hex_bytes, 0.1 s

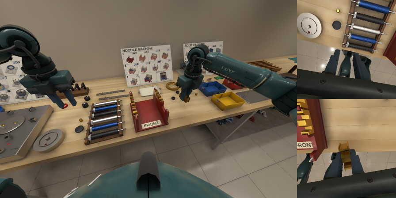R 185 332 384, 0 100 -1, 90 0 44, 19. L -308 264 268, 0 100 0, 96 0 27, 32. Base. Head 0 42. Camera 488, 0 67 74, 100 0 0

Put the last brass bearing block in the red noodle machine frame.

84B6FC7FF81680987CFFF800800800800800800B65800800800800800
